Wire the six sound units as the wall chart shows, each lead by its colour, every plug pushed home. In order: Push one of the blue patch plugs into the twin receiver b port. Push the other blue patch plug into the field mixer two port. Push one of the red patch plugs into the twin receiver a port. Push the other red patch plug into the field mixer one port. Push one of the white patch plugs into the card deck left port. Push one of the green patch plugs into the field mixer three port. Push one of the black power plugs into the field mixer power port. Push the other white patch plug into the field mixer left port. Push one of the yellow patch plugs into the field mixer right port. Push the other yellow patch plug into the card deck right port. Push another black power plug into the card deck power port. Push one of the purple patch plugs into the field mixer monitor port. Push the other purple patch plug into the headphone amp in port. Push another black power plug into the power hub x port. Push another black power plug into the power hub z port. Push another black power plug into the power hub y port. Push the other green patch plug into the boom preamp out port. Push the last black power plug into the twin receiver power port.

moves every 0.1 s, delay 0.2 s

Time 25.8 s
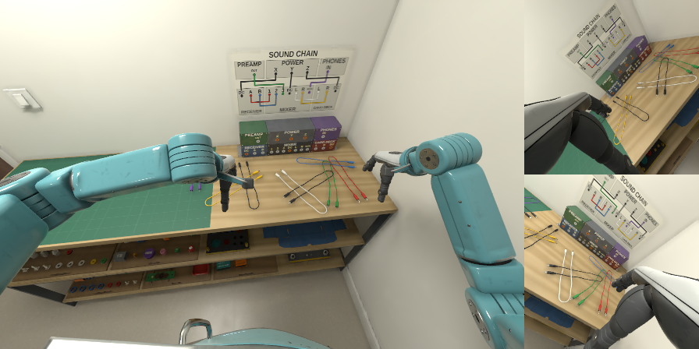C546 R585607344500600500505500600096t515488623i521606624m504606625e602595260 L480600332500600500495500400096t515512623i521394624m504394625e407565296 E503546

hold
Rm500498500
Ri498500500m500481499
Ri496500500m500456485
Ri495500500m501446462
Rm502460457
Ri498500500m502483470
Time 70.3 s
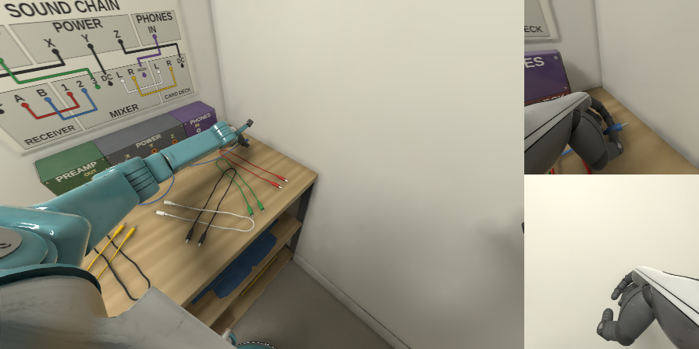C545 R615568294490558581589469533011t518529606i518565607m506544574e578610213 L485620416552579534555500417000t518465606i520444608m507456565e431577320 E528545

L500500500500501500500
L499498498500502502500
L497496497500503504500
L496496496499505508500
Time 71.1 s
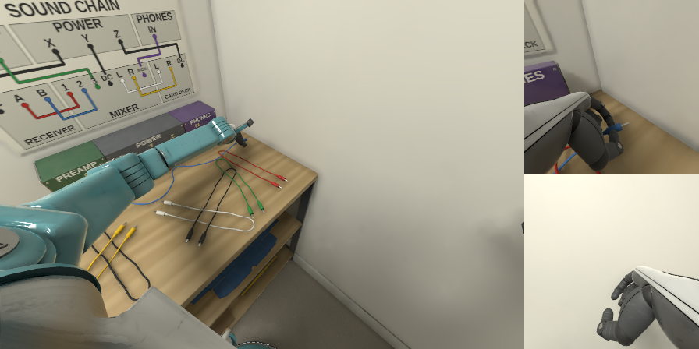C545 R615568294490558581589469533011t518529606i518565607m506544574e578610213 L483618414542586528547506412000t518465606i521444608m507455563e429575321 E528545

L490497491496514520500
L490497490496514519500
L490498490496514519500
L490498491495515519500
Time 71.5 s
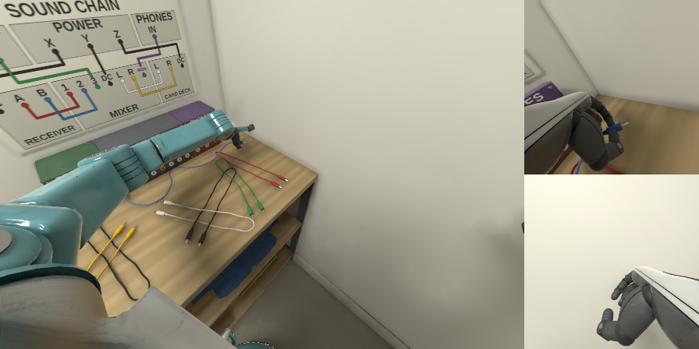C545 R615568294490558581589469533011t518529606i518565607m506544574e578610213 L479618410523596518528512405000t518465606i521444608m507455563e426570322 E528545

L490498491494515519500
L490498490494515518500
L490498490494515518500
L489499490494516518500
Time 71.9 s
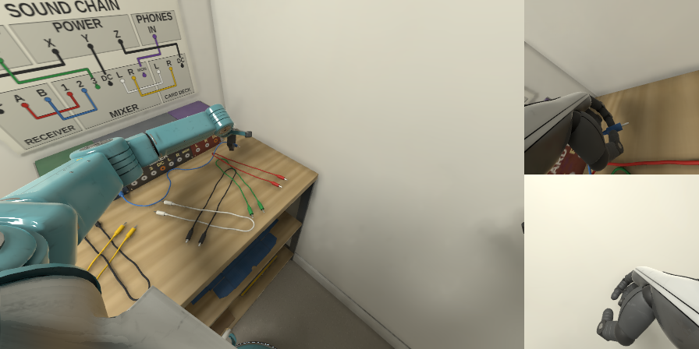C545 R615568294490558581589469533011t518529606i518565607m506544574e578610213 L473617405494599509500509400000t518465606i521444608m507455563e425566323 E528545

L489499490494516518500e496490502
L489499489493516517500e497490502
L489499490493516517500e498492502
L489500490492516516500
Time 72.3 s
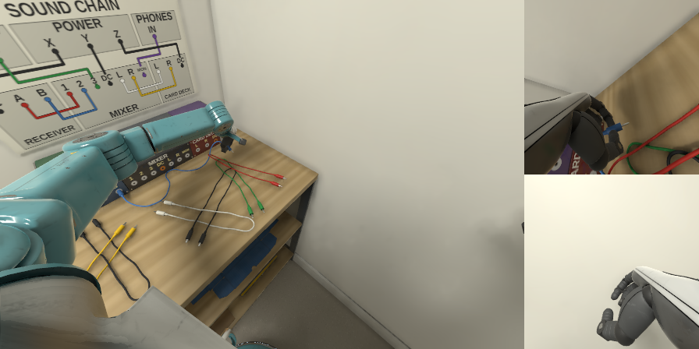C545 R615568294490558581589469533011t518529606i518565607m506544574e578610213 L467616401469595505475497403000t518465606i521444608m507455563e423563324 E528545

L489500489492516516500
L489499489492516516500
L489500489492517516500t503488493
L489500490491517515500
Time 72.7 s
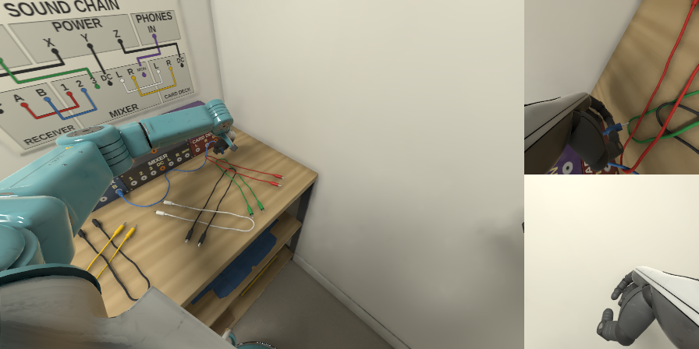C545 R615568294490558581589469533011t518529606i518565607m506544574e578610213 L461615396448585505456478413000t518465606i521444608m507455563e422560325 E528545

L489500489490517515500
L489500489490517514500
L488501489490517514500
L488501490490517514500
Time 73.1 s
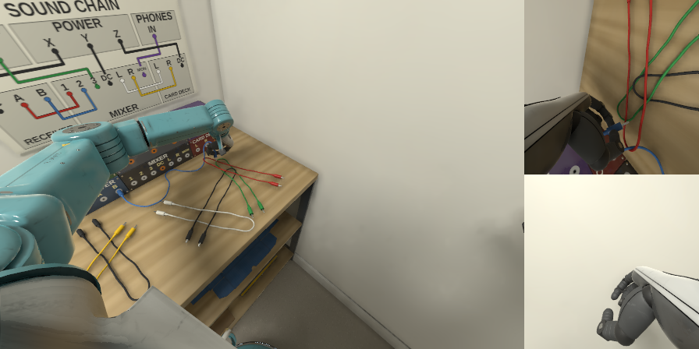C545 R615568294490558581589469533011t518529606i518565607m506544574e578610214 L456615392433574509444458428000t519465606i521444608m507455563e421558325 E528545

L488501489490517514500
L489500489489517513500
L488501489489518512500
L488501489488517512500
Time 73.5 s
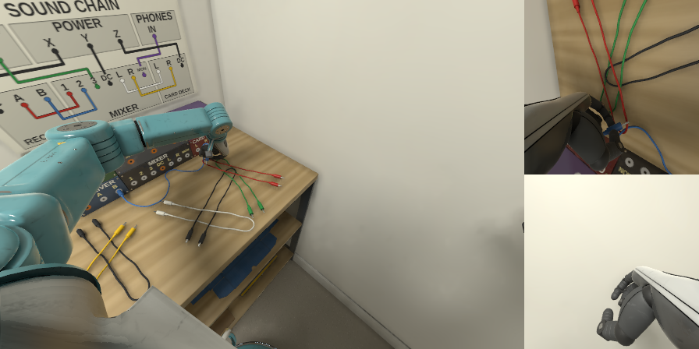C545 R615568294490558581589469533011t518529606i518565607m506544574e578610214 L450615387422559520440434455000t519465606i521444608m507455563e419557324 E528545

L488501489488517512500
L488501489488518511500
L487502489487518511500
L487502489487517511500e496495499
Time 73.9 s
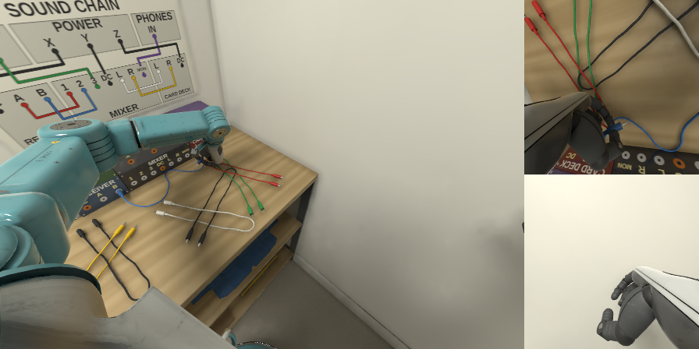C545 R615568294490558581589469533011t518529606i518565607m506544574e578610213 L445615383419549532444419483000t519465606i521444608m507455563e417556324 E528545

L488501489487517510500
L487501489487518510500
L487502489486518509500
L487502489485517509500
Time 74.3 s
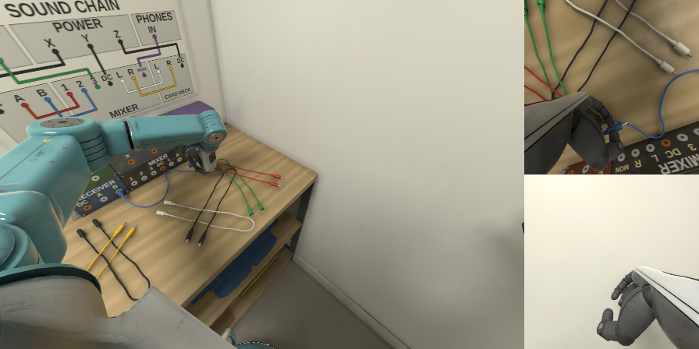C545 R615568294490558581589469533011t518529606i518565607m506544574e578610213 L440615379421544543456411510000t519465606i521444608m507455563e415554323 E528545

L487502489485517508500
L487501489485518508500
L486501489485518507500
L486502490485517507500
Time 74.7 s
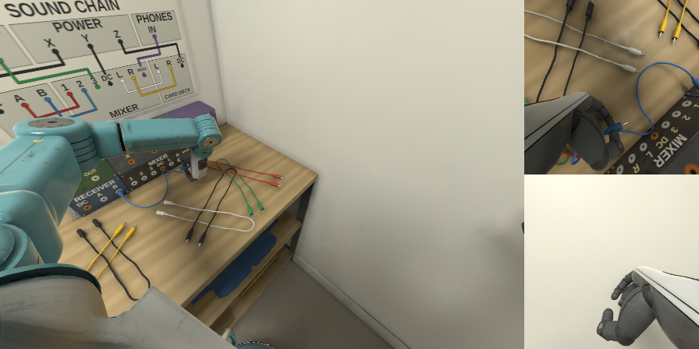C545 R615568294490558581589469533011t518529606i518565607m506544574e578610213 L434616374430545555477412542000t519465606i521444608m507455563e411553321 E528545

L487502490485517507500
L487502490484517506500
L486502490484517505500
L486502490483517505500
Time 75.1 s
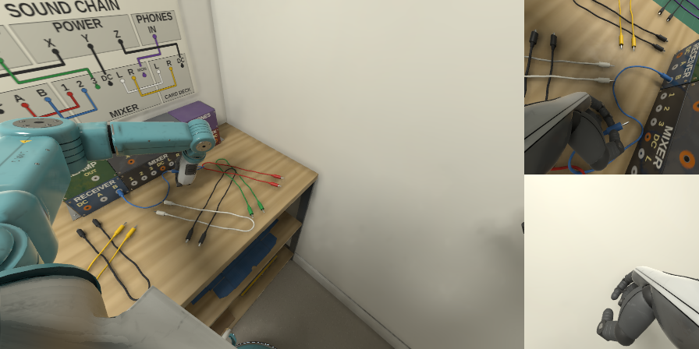C545 R615568294490558581589469533011t518529606i518565607m506544574e578610213 L429617370440551562500423564000t519465606i521444608m507455563e407552319 E528545

L486503491483516505500
L485503491483516504500
L485503491483516503500
L485503491483516503500
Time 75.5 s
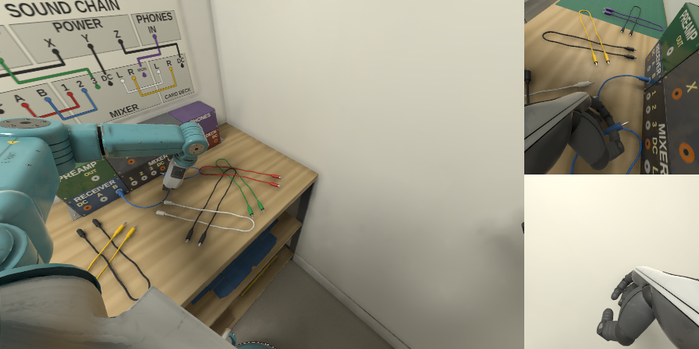C545 R615568294490558581589469533011t518529606i518565607m506544574e578610213 L423619366452563561523442578000t519465606i521444608m507455563e404551317 E528545

L485503492482517503500
L485504493481517502500
L485504493482515502500t502486493i501515491
L486505495486512501500t502488494i501513492
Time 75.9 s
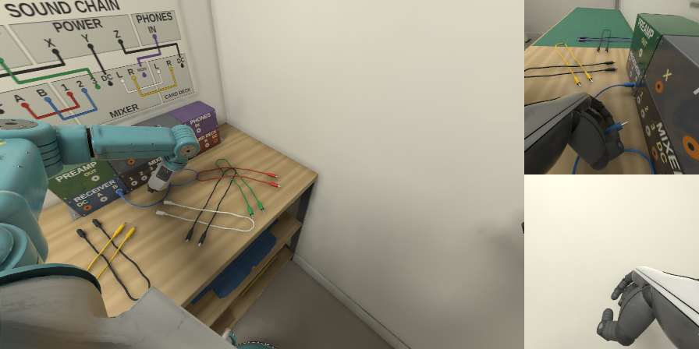C545 R615568294490558581589469533011t518529606i518565607m506544574e578610213 L417621362463577553546465582000t519465606i521444608m507455563e401550315 E528545

L486505497489509501500
L486506499494505500500
L487508500
L491506501
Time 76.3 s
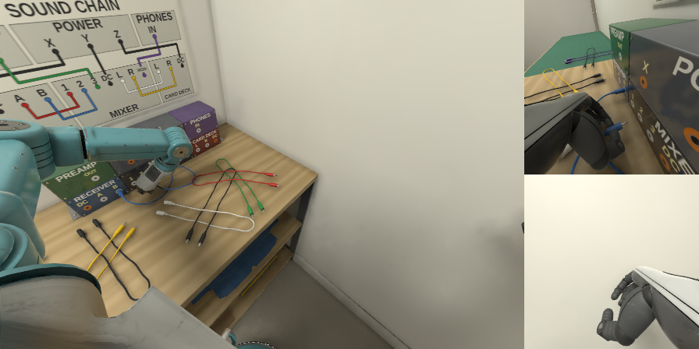C545 R615568294490558581589469533011t518529606i518565607m506544574e578610213 L411623360470586542560482578000t520465606i519444607m507455563e399550313 E528545

L496503502
L498502502
hold
hold
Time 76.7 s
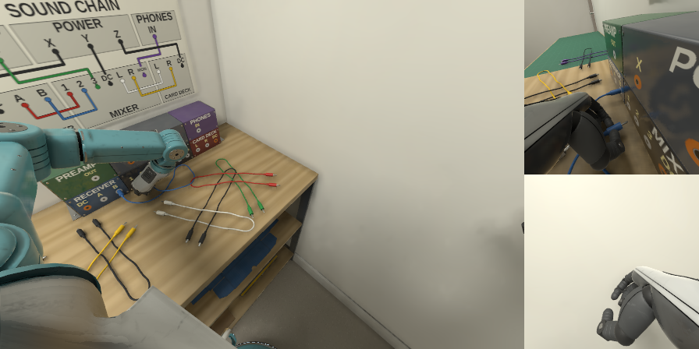C545 R615568294490558581589469533011t518529606i518565607m506544574e578610213 L407625360471586542560482578000t520465606i519444607m507455563e398550312 E528545

hold
hold
L500499501501504501500
L500498502501507502500
L499498502501507502500
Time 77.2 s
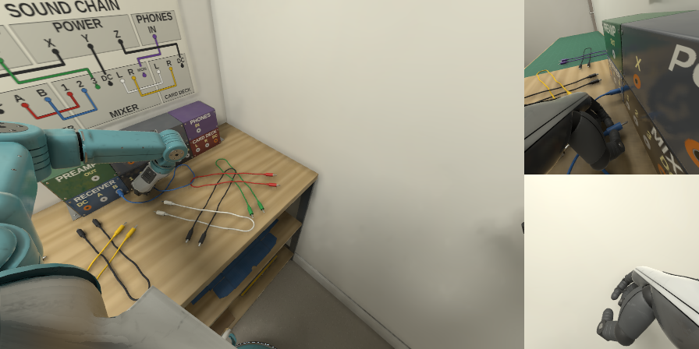C545 R615568294490558581589469533011t518529606i518565607m506544574e578610213 L407626360471586543561482578000t520465606i519444607m507455563e398550312 E528545

L498498502501505502500
L498499502501503501500
hold
hold
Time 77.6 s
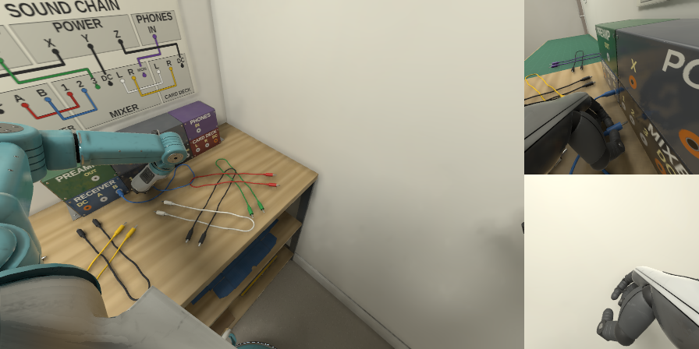C545 R615568294490558581589469533011t518529606i518565607m506544574e578610213 L407625361472584546567483572000t520465606i519444607m507455563e397550311 E528545

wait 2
L499500500
L498501501
L498501501
L499500502
L498500502
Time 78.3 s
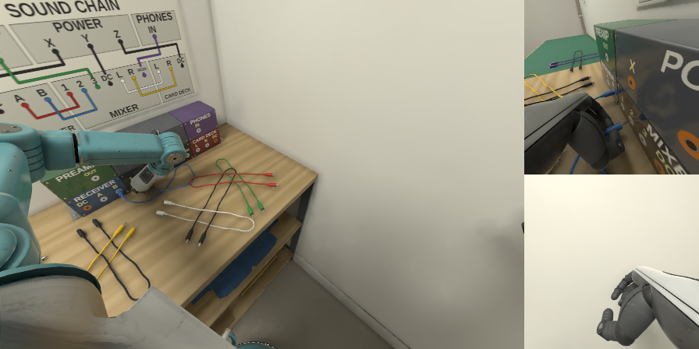C545 R615568294490558581589469533011t518529606i518565607m506544574e578610213 L406625362473584547568483571000t520465606i519444607m507455563e396550311 E528545

L498500502
L498500502t500488494
L498500502
L498499501
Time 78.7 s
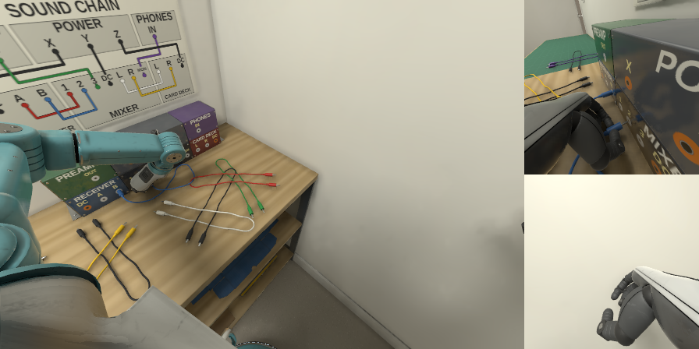C545 R615568294490558581589469533011t518529606i518565607m506544574e578610213 L406625363473584547568483571000t520465606i519444607m507455563e396550311 E528545

L498499500
L498499500
L498499500
hold
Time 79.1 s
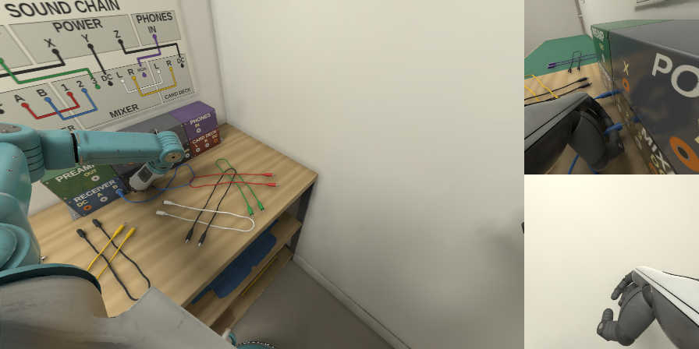C545 R615568294490558581589469533011t518529606i518565607m506544574e578610213 L405625363473584547568483571000t519465606i519444607m507455563e396550311 E528545

L499499501
hold
Lt501485492i503516489
Lt502482490i504518487
